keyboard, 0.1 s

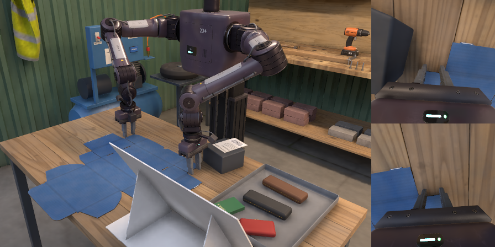R -256 652 1331, -4 100 8, 75 -2 66, 32. L 37 652 1032, 7 100 -3, -67 2 -75, 32. Base. Camera 666, 0 41 91, 100 -1 0

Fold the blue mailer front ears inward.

R> a1 r1 i2 q1 l2 x1 L> a1 r2 s1 i2 e2 l2 x1
